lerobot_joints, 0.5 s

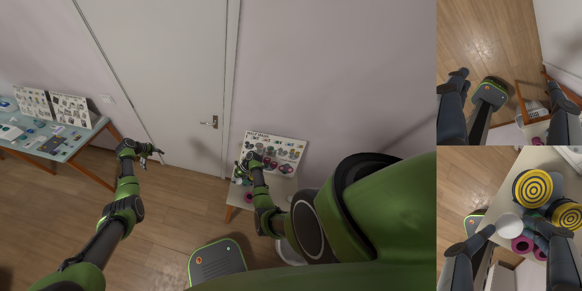R joints 19 6 78 36 -102 66, 467 -286 911, 0 0 -100, 12 -99 0, 45, tips 0 -32 146, 12 30 147, -12 30 147. L joints 6 35 55 38 -71 110, 717 221 1030, 5 0 -100, 55 -84 3, 126, tips 0 75 145, 12 -74 147, -12 -74 147. Torso joints 833. Base. Camera 107 -23 1832, 59 -19 -79, -30 -95 0
{"right_j1.pos": 18.9, "right_j2.pos": 6.3, "right_j3.pos": 78.2, "right_j4.pos": 36.1, "right_j5.pos": -101.7, "right_j6.pos": 66.3, "right_grip.pos": 35, "right_thumb_x.pos": 0.0, "right_thumb_y.pos": -31.9, "right_thumb_z.pos": 145.8, "right_index_x.pos": 11.5, "right_index_y.pos": 30.0, "right_index_z.pos": 146.7, "right_middle_x.pos": -11.5, "right_middle_y.pos": 29.6, "right_middle_z.pos": 146.9, "left_j1.pos": 5.9, "left_j2.pos": 34.9, "left_j3.pos": 55.3, "left_j4.pos": 37.6, "left_j5.pos": -70.9, "left_j6.pos": 110.0, "left_grip.pos": 100, "left_thumb_x.pos": 0.0, "left_thumb_y.pos": 75.2, "left_thumb_z.pos": 145.4, "left_index_x.pos": 11.5, "left_index_y.pos": -74.1, "left_index_z.pos": 146.5, "left_middle_x.pos": -11.5, "left_middle_y.pos": -74.1, "left_middle_z.pos": 146.5, "t1.pos": 833.4, "forward.pos": 0.0, "left.pos": 0.0, "turn_left.pos": 0.0}

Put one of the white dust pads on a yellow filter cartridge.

{"right_j1.pos": 21.6, "right_j2.pos": 13.9, "right_j3.pos": 70.9, "right_j4.pos": 38.6, "right_j5.pos": -94.6, "right_j6.pos": 75.9, "right_grip.pos": 33, "right_thumb_x.pos": 0.0, "right_thumb_y.pos": -30.5, "right_thumb_z.pos": 145.7, "right_index_x.pos": 11.5, "right_index_y.pos": 29.1, "right_index_z.pos": 146.7, "right_middle_x.pos": -11.5, "right_middle_y.pos": 28.0, "right_middle_z.pos": 146.7, "left_j1.pos": 5.9, "left_j2.pos": 34.8, "left_j3.pos": 55.7, "left_j4.pos": 37.6, "left_j5.pos": -71.0, "left_j6.pos": 110.0, "left_grip.pos": 100, "left_thumb_x.pos": 0.0, "left_thumb_y.pos": 75.2, "left_thumb_z.pos": 145.4, "left_index_x.pos": 11.5, "left_index_y.pos": -74.1, "left_index_z.pos": 146.5, "left_middle_x.pos": -11.5, "left_middle_y.pos": -74.1, "left_middle_z.pos": 146.5, "t1.pos": 833.4, "forward.pos": 0.0, "left.pos": 0.0, "turn_left.pos": 0.0}
